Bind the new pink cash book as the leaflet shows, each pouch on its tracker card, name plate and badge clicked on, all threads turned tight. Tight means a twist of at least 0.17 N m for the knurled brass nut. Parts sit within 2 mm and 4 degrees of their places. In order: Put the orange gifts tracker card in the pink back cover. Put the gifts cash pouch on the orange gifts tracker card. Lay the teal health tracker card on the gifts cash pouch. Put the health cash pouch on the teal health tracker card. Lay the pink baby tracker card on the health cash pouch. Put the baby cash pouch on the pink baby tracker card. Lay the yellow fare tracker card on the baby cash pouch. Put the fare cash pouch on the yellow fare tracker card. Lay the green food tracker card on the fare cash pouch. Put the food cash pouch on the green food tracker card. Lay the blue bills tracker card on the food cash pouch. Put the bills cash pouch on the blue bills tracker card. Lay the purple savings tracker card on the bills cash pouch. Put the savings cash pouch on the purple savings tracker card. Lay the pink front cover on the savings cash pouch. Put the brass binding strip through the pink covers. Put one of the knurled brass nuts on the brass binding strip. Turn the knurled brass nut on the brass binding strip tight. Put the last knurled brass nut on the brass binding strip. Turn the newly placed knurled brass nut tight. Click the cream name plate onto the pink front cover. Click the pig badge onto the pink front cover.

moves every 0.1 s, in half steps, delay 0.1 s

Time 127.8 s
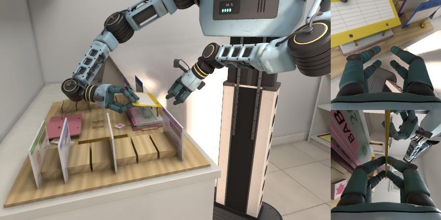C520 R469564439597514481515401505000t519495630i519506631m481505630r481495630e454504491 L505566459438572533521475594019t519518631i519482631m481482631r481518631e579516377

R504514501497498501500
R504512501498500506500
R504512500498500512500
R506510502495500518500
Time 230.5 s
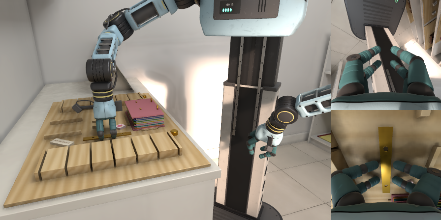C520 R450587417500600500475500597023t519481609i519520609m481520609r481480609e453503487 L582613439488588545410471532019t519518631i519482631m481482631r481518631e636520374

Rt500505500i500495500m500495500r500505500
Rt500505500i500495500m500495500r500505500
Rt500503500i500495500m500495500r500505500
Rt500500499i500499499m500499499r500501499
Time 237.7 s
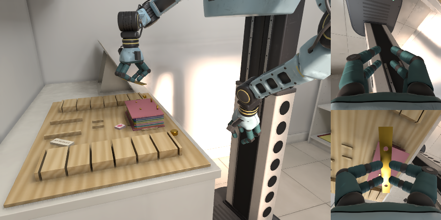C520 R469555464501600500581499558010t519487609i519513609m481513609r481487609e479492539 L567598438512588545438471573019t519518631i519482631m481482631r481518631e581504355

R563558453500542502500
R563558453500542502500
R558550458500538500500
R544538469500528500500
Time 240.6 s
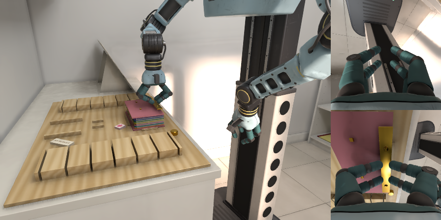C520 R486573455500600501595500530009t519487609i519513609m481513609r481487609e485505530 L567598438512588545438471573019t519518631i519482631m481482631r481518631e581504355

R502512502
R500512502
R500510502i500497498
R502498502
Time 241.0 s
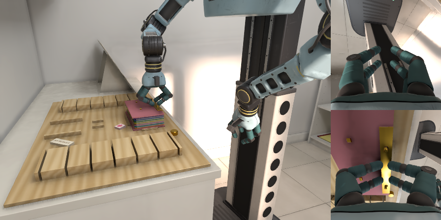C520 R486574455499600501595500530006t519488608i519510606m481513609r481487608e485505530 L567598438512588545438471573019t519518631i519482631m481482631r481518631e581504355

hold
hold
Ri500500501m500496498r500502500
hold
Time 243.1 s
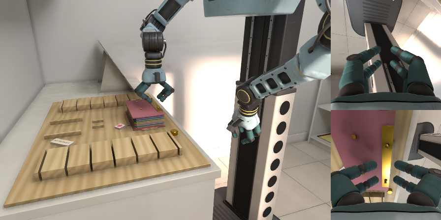C520 R487569454500600501594500535029t519477609i519523609m481523610r481477609e484504529 L567598438512588545438471573019t519518631i519482631m481482631r481518631e581504355

R533464450498438498500
R526472459498450498500
R516482475498466498500
hold
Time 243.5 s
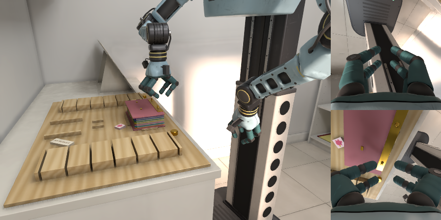C520 R492563446501600499575500566030t519477609i519523609m481523610r481477609e481504521 L567598438512588545438471573019t519518631i519482631m481482631r481518631e581504355

R504496497
hold
R502500502500500500500
hold
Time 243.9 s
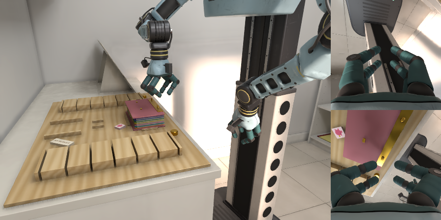C520 R493562445501600499572500570030t519477609i519523609m481523610r481477609e481503521 L567598438512588545438471573019t519518631i519482631m481482631r481518631e581504355

Rt500500501r500499501
Rt500495508i500505507m500505507r500495508
Rt500482517i500519517m500518517r500481518
Rt500469521i500534521m500533521r500467521
Rt500465515i500534516m500534516r500466516
Ri500528507m500528507r500472507
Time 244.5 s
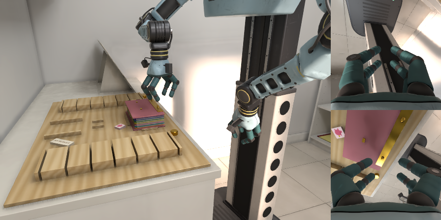C520 R493562445501600499572500570075t519454629i519545628m481545628r481455628e481504521 L567598438512588545438471573019t519518631i519482631m481482631r481518631e581504355

Rt500486500
Rt500495499
hold
R502498500500498500500t500505500i500494500m500495500r500505500
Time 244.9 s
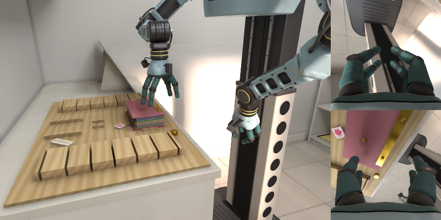C520 R493562445501600499572500570112t519434631i519566631m481566631r481434631e481504521 L567598438512588545438471573019t519518631i519482631m481482631r481518631e581504355

R505500495500492500500t500512500i500488500m500488500r500512500
R510502488500484500500t500512500
R518506475500466498500t500511499i500489499m500490499r500510499
R528510459499446496500t500511499i500489499m500490499r500510499
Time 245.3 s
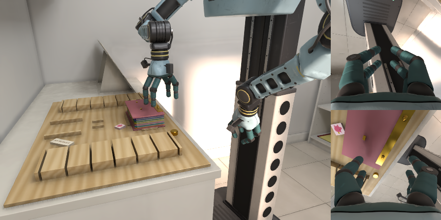C520 R494562444501600499568500573093t519446631i519555631m481555632r481444632e481504520 L567598438512588545438471573019t519518631i519482631m481482631r481518631e581504355

R537514439497424494500t500512500i500489500m500490500r500510500
R547518426497406494500t500513500i500488500m500489500r500511500
R552520417497396494500t500513500i500487500m500488500r500512500
R552524417497394494500t500512500i500488500m500489500r500511500
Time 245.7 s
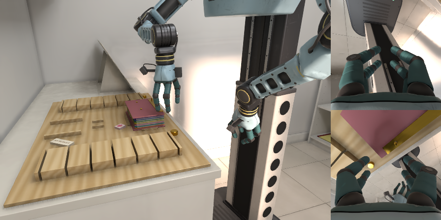C520 R500565433505600500530499595066t519460631i519543631m481544631r481456631e480504510 L567598438512588545438471573019t519518631i519482631m481482631r481518631e581504355

R545530428497406494500t500512500i500488500m500489500r500511500
R538538443497424494500t500505500i500488500m500488500r500512500
R525540464497452496500t500505500i500495500m500489500r500511500
R513536482498474498500t500503500i500495500m500495500r500505500
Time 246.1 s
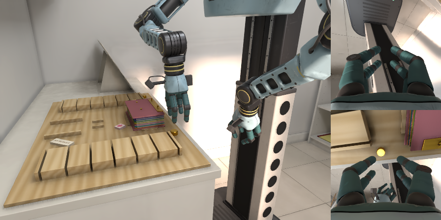C520 R507572421508600503475499597040t519472631i519528631m481530631r481470631e483503492 L567598438512588545438471573019t519518631i519482631m481482631r481518631e581504355

R505524495t500501500i500499500
Rt500504499i500492498m500494498r500506498
Rt500501500i500499500m500499500r500501500
Rt500503500i500495499m500494499r500506499
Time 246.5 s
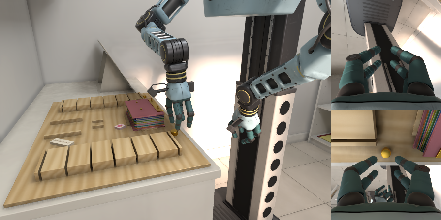C520 R508575420508600503471500596033t519475631i519525631m481526631r481474631e484503490 L567598438512588545438471573019t519518631i519482631m481482631r481518631e581504355

Rt500499501i500501501m500500501r500500501
hold
R500502502t500499500r500499500
R498504502m500501500
R496508503
R496510503
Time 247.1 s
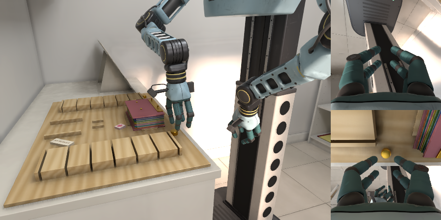C520 R508575420508600503471500596034t519475631i519525631m481525631r481475631e484504491 L567598438512588545438471573019t519518631i519482631m481482631r481518631e581504355

R498510502
R500512502
R500512502
R500512502
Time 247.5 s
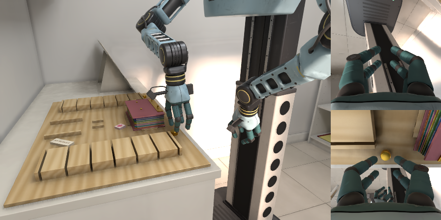C520 R507577420508600503471500596034t519475631i519525631m481525631r481475631e485504490 L567598438512588545438471573019t519518631i519482631m481482631r481518631e581504355

R500512502
R500512502
R500514502
R500514502
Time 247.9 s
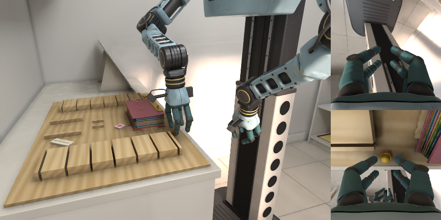C520 R507579420508600503471500596034t519475631i519525631m481525631r481475631e486505490 L567598438512588545438471573019t519518631i519482631m481482631r481518631e581504355

R502512502498500500500
R502510502
R500508502
R500498502
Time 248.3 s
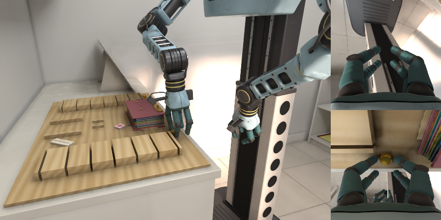C520 R507581420508600502471500596034t519475631i519525631m481525631r481475631e486505490 L567598438512588545438471573019t519518631i519482631m481482631r481518631e581504355

R500498502
hold
hold
hold
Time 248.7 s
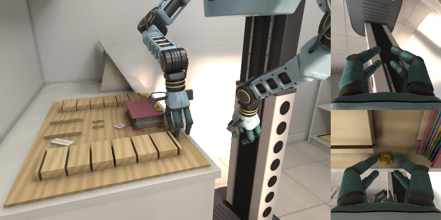C520 R507581420508600502471500596034t519475631i519525631m481525631r481475631e486505490 L567598438512588545438471573019t519518631i519482631m481482631r481518631e581504355

hold
Rt500507500i500495500m500495500r500507500
Rt500510500r500510500
Rt500505500i500495500m500495500r500505500
Rt500505500i500495500m500495500r500505500
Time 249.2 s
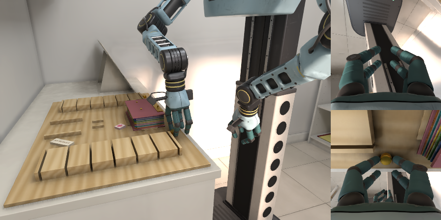C520 R507581420508600502471500596023t519482631i519522631m481521631r481482631e486505490 L567598438512588545438471573019t519518631i519482631m481482631r481518631e581504355

Rt499500500i500499500m500495500
Rt500502499i500497499m500498499
R502502502t500505498i500492497m500494498r500506498
Rt500508497i500487496m500490496r500510496
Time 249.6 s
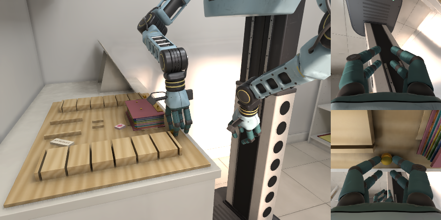C520 R507581420508600502471500596022t518483631i519521631m481517631r481485631e486505490 L567598438512588545438471573019t519518631i519482631m481482631r481518631e581504355

Rt500509497i500486495m500490496r500511495
Rm500492497
Ri500486495r500505498
Rt500506499i500490498m500501501r500498502
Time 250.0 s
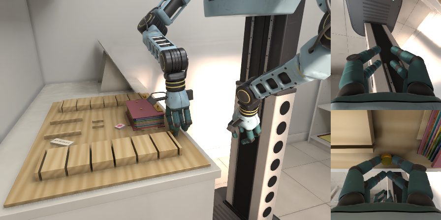C520 R507581420508600502471500596019t518484630i519520631m481508627r481494627e486505490 L567598438512588545438471573019t519518631i519482631m481482631r481518631e581504355

R500502502t500505499i500492498m500503501r500497502
Rt500504499i500493498m500504502r500496502
R500502502t500505499i500491498m500502501r500498501
Rt500506498i500490497m500499500r500501500
Rt500507498i500489497m500497499r500503499
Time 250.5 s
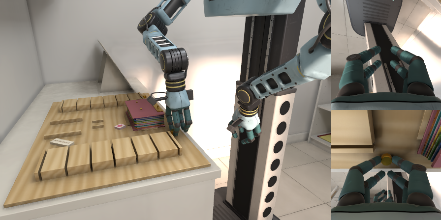C520 R507581420508600502471500596020t518484631i519520631m481510629r481492629e486505490 L567598438512588545438471573019t519518631i519482631m481482631r481518631e581504355

Rt500508497i500487496m500496498r500504498
Rt500509497i500486496m500496498r500504498
hold
R500500502
R500492502t500508497
R500480502
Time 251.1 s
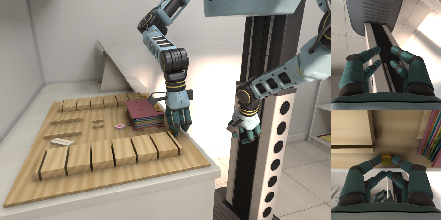C520 R507581420508600502471500596019t518484631i519520631m481508627r481494627e486505490 L567598438512588545438471573019t519518631i519482631m481482631r481518631e581504355

R500452502t500507498i499488496m500499500r500501500
R500420502500498500500t500504499i499492498m500504502r500496502
R493404509500478500500t500503499i499493498m500505502r500495502
R484406517500446500500t500504499i499492498m500503501r500497501
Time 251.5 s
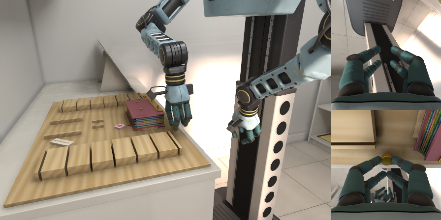C520 R507573420508600502471500596020t518484631i519520631m481509628r481493628e482502491 L567598438512588545438471573019t519518631i519482631m481482631r481518631e581504355

R474430526500412500500t500505498i499490497m500500499r500500499
R467458534500386500500t500507498i499489497m500497499r500503499
R462482539500372500500t500507497i499487495m500496498r500504498
R460494539500366500500t500508497i499486495m500496498r500504498
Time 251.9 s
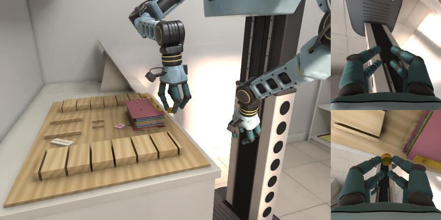C520 R503562423506600504435501576020t518484631i519520631m481511628r481491628e477496493 L567598438512588545438471573019t519518631i519482631m481482631r481518631e581504355

R458498541500364502500i499486495m500496499
R460498541500364502500i499486495r500503499
R460500541500364500500i499486495
R460500541502364500500
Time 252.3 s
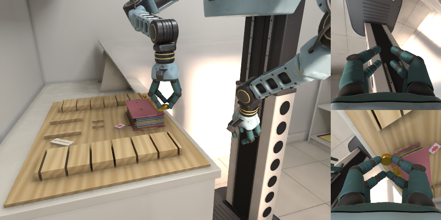C520 R496561430500600507400500499019t518484631i519519631m481508628r481494627e471487497 L567598438512588545438471573019t519518631i519482631m481482631r481518631e581504355

R460500539500364500500
R458498539500364502500e479464536
R460498541500366500500
R462498541500368500500
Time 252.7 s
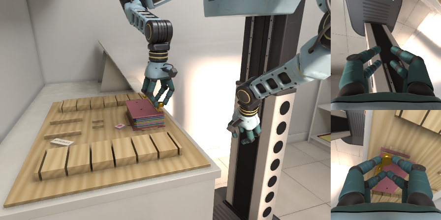C520 R488562437494600505430500429019t518484631i519519631m481508628r481494627e467481503 L567598438512588545438471573019t519518631i519482631m481482631r481518631e581504355

R465500536500378500500
R469500531500394502500
R477502524500420502500
R484508517502446500500
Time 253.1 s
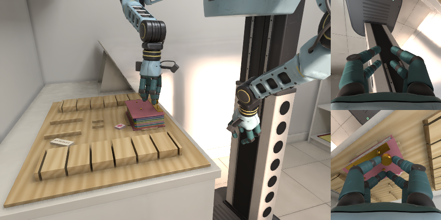C520 R482562442492600500490500400019t518484631i519519631m481508628r481494627e465475509 L567598438512588545438471573019t519518631i519482631m481482631r481518631e581504355

R493510509502470500500
R497506505
Rt500505499i499490497m500502501r500498501
R500500502500498500500t500503499i499494498m500505502r500495502
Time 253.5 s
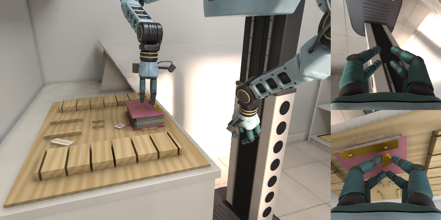C520 R481563444492600500509500400019t518484631i519519631m481508628r481494627e464475509 L567598438512588545438471573019t519518631i519482631m481482631r481518631e581504355

Ri499494498
Ri499494498m500504501
Ri498493498
R502498502i498493498
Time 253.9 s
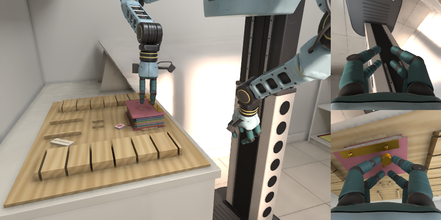C520 R481563444492600500509501400020t518484631i519520631m481513630r481490629e464475509 L567598438512588545438471573019t519518631i519482631m481482631r481518631e581504355

R506498501i498493498
R511498502i498493498
R512498502i498493498
R515500504i498493498
R514500502i498493498
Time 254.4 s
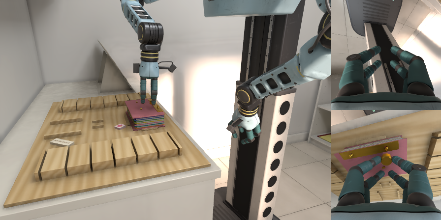C520 R482563444492600500509500400020t518484631i519520631m481513630r481489629e465475509 L567598438512588545438471573019t519518631i519482631m481482631r481518631e581504355

R517500503i498493498
R514498502i498493498
R515498504i498493498
R515500504i498493498
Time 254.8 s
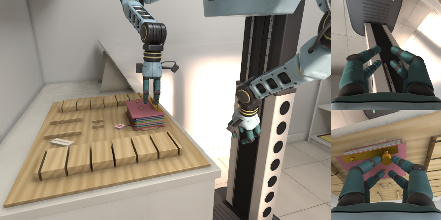C520 R484563444492600500509500400020t518484631i519520631m481513630r481489629e465475509 L567598438512588545438471573019t519518631i519482631m481482631r481518631e581504355

R513504504i498493498
R511508502i498493498
R506510501i498493498
R502512502i498493498
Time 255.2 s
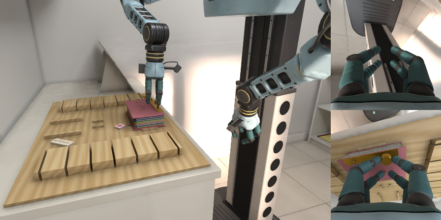C520 R486564445492600500509501400020t518484631i519520631m481513630r481489629e465476509 L567598438512588545438471573019t519518631i519482631m481482631r481518631e581504355

R502512502i498493498
R502512502i498493498
R502512500i498493498
R500498502i498493498
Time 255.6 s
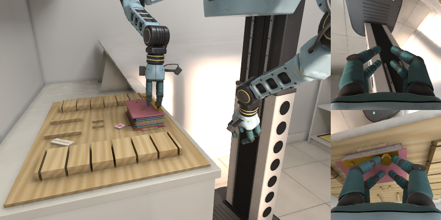C520 R486566445492600500509500400020t518484631i519520631m481513630r481489629e465477508 L567598438512588545438471573019t519518631i519482631m481482631r481518631e581504355

R500492502i498493498
Ri498493498
Ri498493498
Ri498493498
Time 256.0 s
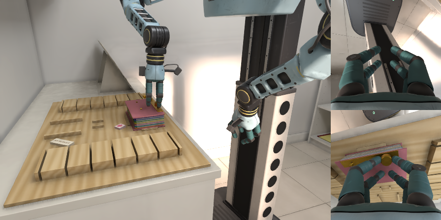C520 R486566444492600500509500400020t518484631i519520631m481513630r481489629e465477508 L567598438512588545438471573019t519518631i519482631m481482631r481518631e581504355

Ri498493498
R502496502i498493498
R500488502i498493498
R496484501i498493498
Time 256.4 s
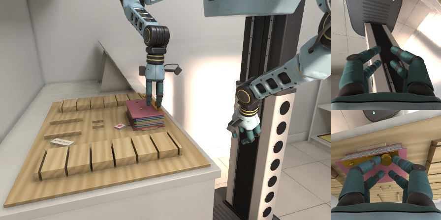C520 R486565445492600500509501400020t518484631i519520631m481513630r481489629e465476508 L567598438512588545438471573019t519518631i519482631m481482631r481518631e581504355

R486484498i498493498
R475488498i498493498
R471494498i497493498
R475496498i497493498
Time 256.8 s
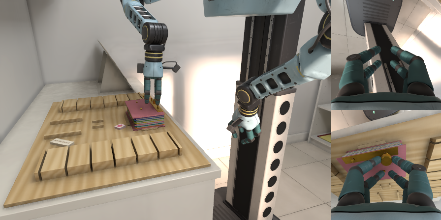C520 R483563444492600500509501400020t518484631i519520631m481513630r481489629e465475509 L567598438512588545438471573019t519518631i519482631m481482631r481518631e581504355

Ri497493498
R494498501i497493498
Ri497493498
R500500502t501504499i497493498
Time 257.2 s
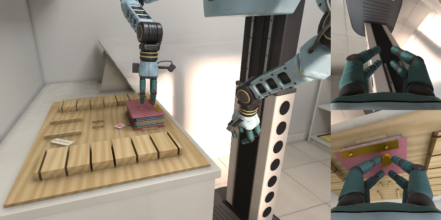C520 R481563444492600500509500400020t518484631i519520631m481513630r481489629e464474509 L567598438512588545438471573019t519518631i519482631m481482631r481518631e581504355

Ri497493498
Ri497493498
R506500501t500504499i497493498
R509500503i497493498
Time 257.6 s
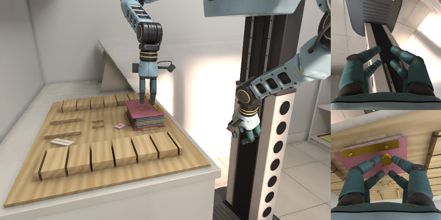C520 R481563444492600500509501400020t519484631i519520631m481513630r481489629e464474510 L567598438512588545438471573019t519518631i519482631m481482631r481518631e581504355

R512500502i497493498
R515500504i497493498
R517500503i497493498
R515500504i498493498
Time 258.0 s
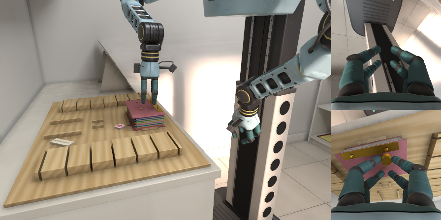C520 R482563444492600500509501400020t519483631i519520631m481513630r481489629e465475509 L567598438512588545438471573019t519518631i519482631m481482631r481518631e581504355

R515500504i498493498
R515500504i498493498
R515500504i498493498
R515502504i498493498
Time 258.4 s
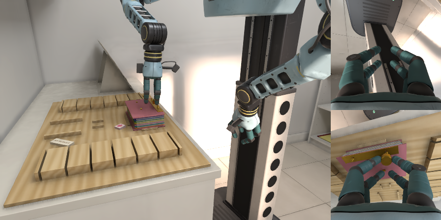C520 R485563445492600500509500400020t519483631i519520631m481513630r481489629e465475509 L567598438512588545438471573019t519518631i519482631m481482631r481518631e581504355

R512506502i498493498
R508510501i498493498
R504512501i498493498
R502512502i498493498
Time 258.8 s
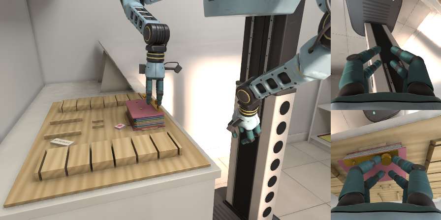C520 R486564445492600500509501400020t519483631i519520631m481513630r481489629e465476508 L567598438512588545438471573019t519518631i519482631m481482631r481518631e581504355

R502512502i498493498
R500512502i498493498
R500498502t500505498i498492498m500498499r500501499
Ri498492498r500502499
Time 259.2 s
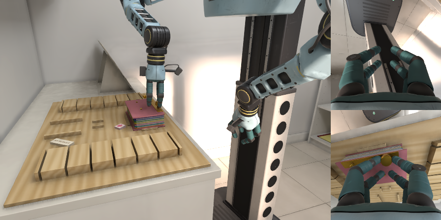C520 R487566445492600500509500400020t519484631i519519631m481513630r481489629e465477508 L567598438512588545438471573019t519518631i519482631m481482631r481518631e581504355

Ri498492498
Ri498491498
Ri498491498
Ri498491497
